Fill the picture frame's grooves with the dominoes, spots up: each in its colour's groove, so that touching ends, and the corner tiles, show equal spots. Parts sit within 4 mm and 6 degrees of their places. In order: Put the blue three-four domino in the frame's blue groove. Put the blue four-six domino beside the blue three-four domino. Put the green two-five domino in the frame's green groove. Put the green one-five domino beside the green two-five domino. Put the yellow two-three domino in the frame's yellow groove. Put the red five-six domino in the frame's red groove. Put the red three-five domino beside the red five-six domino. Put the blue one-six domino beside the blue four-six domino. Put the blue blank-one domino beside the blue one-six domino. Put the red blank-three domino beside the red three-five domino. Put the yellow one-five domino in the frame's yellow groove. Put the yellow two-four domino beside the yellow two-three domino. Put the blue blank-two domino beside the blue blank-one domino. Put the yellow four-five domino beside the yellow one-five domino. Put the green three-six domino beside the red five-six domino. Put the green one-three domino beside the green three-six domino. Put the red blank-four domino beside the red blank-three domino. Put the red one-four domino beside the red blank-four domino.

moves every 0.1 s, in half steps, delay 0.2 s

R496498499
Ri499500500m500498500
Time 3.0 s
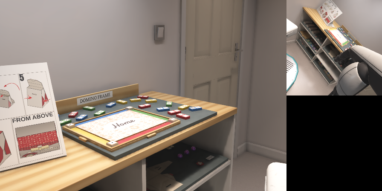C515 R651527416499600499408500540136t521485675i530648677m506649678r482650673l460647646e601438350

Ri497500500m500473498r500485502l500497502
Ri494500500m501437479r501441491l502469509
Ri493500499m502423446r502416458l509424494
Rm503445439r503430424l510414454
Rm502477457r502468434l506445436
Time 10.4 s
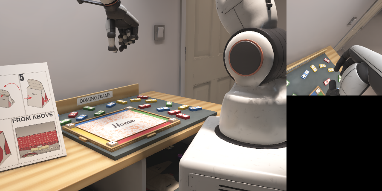C515 R473530538500600500540500592017t524540655i525594656m509562605r486557594l470555584e532442431

hold
R503502499
R503512499e500514500
R501528498e500530500
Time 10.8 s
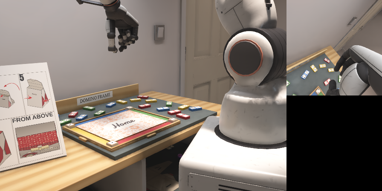C515 R473530539500600500540500592017t524540655i525594656m509562605r486557594l470555584e532442431

R501540496e500540500
R501548498e500542500
R503546499e499542502
R503540499e500540500
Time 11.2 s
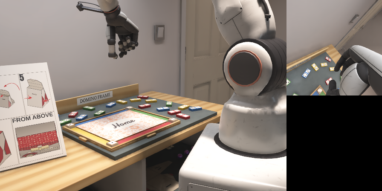C515 R473538539500600500540500592017t524540655i525594656m509562605r486557594l470555584e531447431

R503536497e501540498
R501540496e500542500
R501538498e500542500
R501540498e500542500
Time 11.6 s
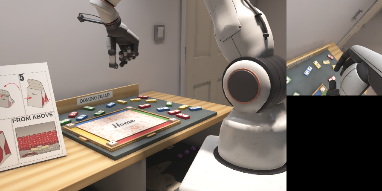C515 R473548538500600500540500592017t524540655i525594656m509562605r486557594l470555584e531456431

R503538499e500542500
R503538499e500542500
R503538499e500542500
R501532498e501540498
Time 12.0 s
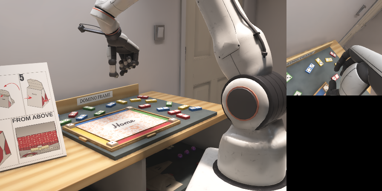C515 R473557539500600500540500592017t524540655i525594656m509562605r486557594l470555584e531466431

R501522498e501534498
hold
hold
hold
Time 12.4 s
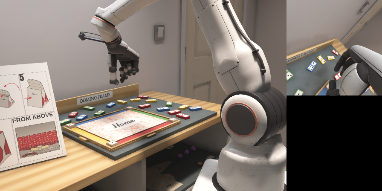C515 R473564539500600500540500592017t524540655i525594656m509562605r486557594l470555584e532474431

hold
hold
R496502505499508502500
R486508514500520506500
R472530528500536513500
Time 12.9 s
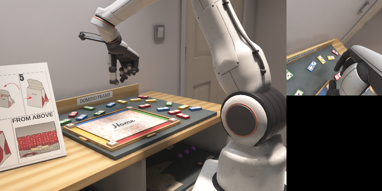C515 R473563539500600500540500592017t524540655i525594656m509562605r486557594l470555584e532474431

R462554539498550516500
R455576545499558519500
R451584546503562520500
R458568540506554519500
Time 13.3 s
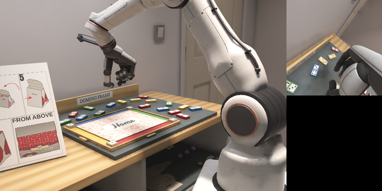C515 R467570544492600500562505578017t524540655i525594656m509562605r486557594l470555584e523482440

R467544531505542515500
R480524518505526510500
R491514507503512503500
R500504500
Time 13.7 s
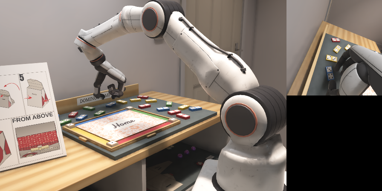C515 R456585554481598509587513547017t524540655i525594656m509562605r486557594l470555584e511501452

R501500498
hold
hold
hold
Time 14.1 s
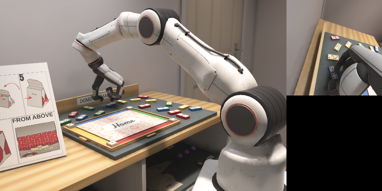C515 R455587555480597511589513543017t524540655i525594656m509562605r486557594l470555584e510504454

hold
hold
R501498498
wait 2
R501504498
R501512498
R501516498
R501514498
R501510498
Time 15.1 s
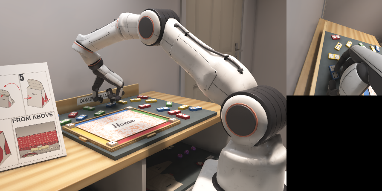C515 R455589555480597511589514543017t524540655i525594656m509562605r486557594l470555584e510504454

R501506498
hold
hold
R508502495i499500501
R516502491
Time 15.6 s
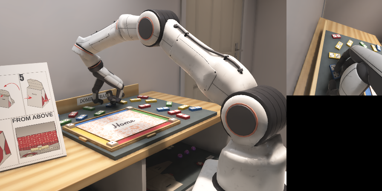C515 R455590555480597511589513543016t524540655i525593656m509562605r486557594l470555584e509505454

R528502487
R536502483i499502502
R544502480
R546502479i499503502
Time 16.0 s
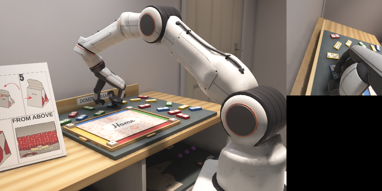C515 R458591554480597512589513543016t524540655i525592655m509562605r486557594l470555584e511501453

R546502479
R543504482i499504502
R533504487
R521502491
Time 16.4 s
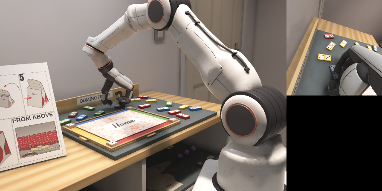C515 R467590550480597512589513543016t524540655i524592656m509562605r486557594l470555584e517493449

R511498493i499504502
R508494496
R505490498
R503484499501504503500
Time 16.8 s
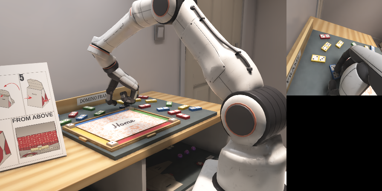C515 R471590548480597512589513543016t524540655i524593657m509562605r486557594l470555584e520490447

R503478497504512501500i500499499
R505476498507526498500i500498499
R505482498510544495500
R507492498513560494500i500498499
